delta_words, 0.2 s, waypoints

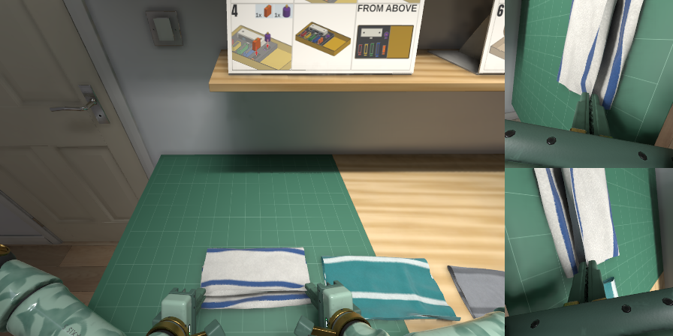R 137 550 170, -21 69 69, -4 -72 70, 2. L -121 551 159, 15 69 70, 2 71 -70, 2. Base. Head 0 43. Camera 1369, 0 68 73, 100 0 0

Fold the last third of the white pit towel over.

R right 1 down 12 near 3 tipaway 2 tipleft 1 open 1 L left 1 down 11 near 4 tipaway 2 open 1 B500500500 E500500
